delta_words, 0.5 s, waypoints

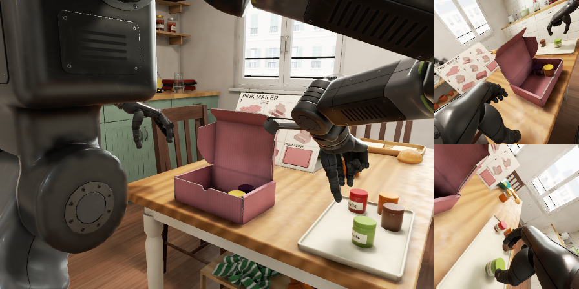R 262 229 618, 25 97 1, 54 -15 83, 55, tips 15 12 124, 24 81 125, 7 82 126, -10 40 66, -22 40 59. L -182 200 906, 20 97 -15, -93 14 -35, 76, tips 15 -1 124, 21 -92 125, 4 -92 125, -13 -93 122, -28 -94 107. Base. Camera 353, 0 22 97, 100 -1 0

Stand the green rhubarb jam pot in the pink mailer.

R right 44 up 1 near 14 cw 6 open 1t500500500i500499501m500500500l500500500 L away 1 close 1t500501500i500500501m500500500r500500500l500499500 B500500500
